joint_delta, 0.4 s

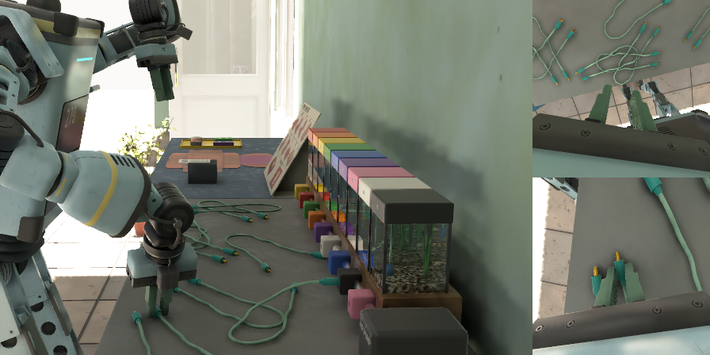R joints 42 77 -60 111 89 -64 -86, 301 -364 835, -13 32 -94, 92 39 1, 13. L joints 125 46 -81 141 109 -89 70, 278 144 1173, 19 -9 -98, -45 -89 0, 30. Torso joints 498. Base. Camera 420 -1527 1294, 6 98 -19, 100 -6 1

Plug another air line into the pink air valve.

R507508508506510495519487 B500500500
